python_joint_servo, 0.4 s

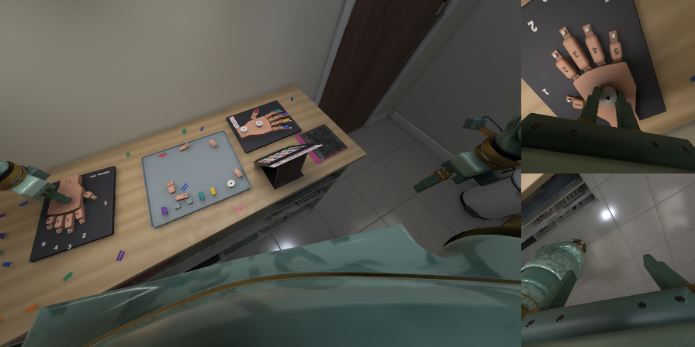R joints -47 56 57 124 115 -123 46, 236 -522 133, 0 0 -100, 0 -100 0, 110. L joints 64 71 -73 74 109 -87 -2, 454 544 48, 0 1 -100, 51 86 0, 25. Torso joints 329. Base. Camera 134 -13 547, 48 -10 -87, -21 -98 0
right.servo_j([-0.815, 0.972, 0.997, 2.157, 2.014, -2.146, 0.809])
right.gripper.move(0.110)
left.servo_j([1.116, 1.233, -1.277, 1.293, 1.895, -1.514, -0.040])
left.gripper.move(0.025)
torso.move(0.329)
base.move(0.000, 0.000, 0.000)

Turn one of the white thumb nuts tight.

right.servo_j([-0.814, 0.972, 0.996, 2.156, 2.014, -2.146, 0.808])
left.servo_j([1.057, 1.229, -1.196, 1.301, 1.875, -1.533, -0.940])
left.gripper.move(0.000)
